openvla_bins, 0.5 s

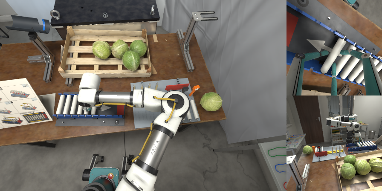R -311 59 852, -28 38 88, -96 -10 -26, 44, tips 0 -28 200, 25 14 200, -25 14 200. Base. Camera 868, 3 -41 -91

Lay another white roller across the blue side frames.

131 110 88 128 137 143 68 128 127 128 128 129 128 128 128 128 128 128 128
